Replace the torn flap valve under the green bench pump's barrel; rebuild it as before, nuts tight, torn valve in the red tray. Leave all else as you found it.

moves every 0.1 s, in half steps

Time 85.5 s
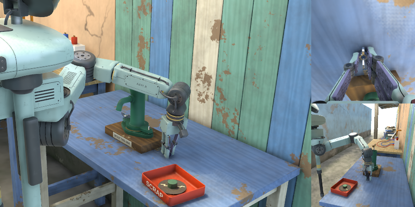C520 R518677603491598517411500454016e437602611

R500492500
R500482500
R496462505500496500500
R491444512500492500500
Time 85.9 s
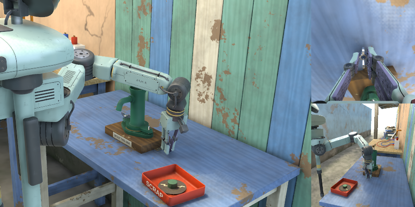C520 R518671603491598517412500452016e436600611

R483428522500486500500e476462491
R474424527500480500500e472458489
R466432537500474500500e466464490
R459452545500468500500e463476492
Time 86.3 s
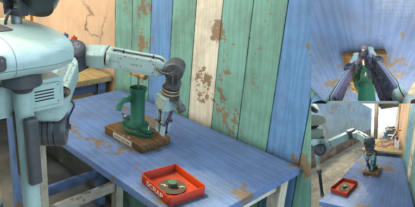C520 R512656610489598515422501438016e430592609

R452474556498462501500e459486494
R448490561500458500500
R455500553500464500500
R464506540501472502500
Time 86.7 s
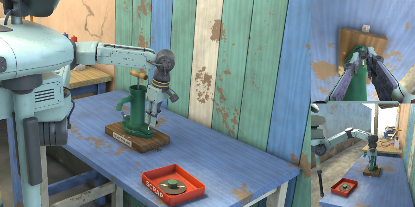C520 R501654622485598511442500418016e421591608

R479508524501484502500
R492508510500494500500
R498504504500498500500
hold
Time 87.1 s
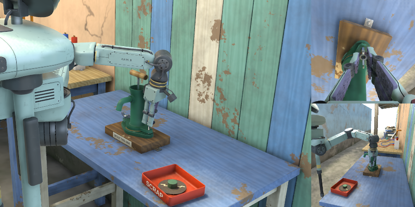C520 R499655624484598510447500415016e419592608

R500500500
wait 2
R500504500
R500508500
R502510499
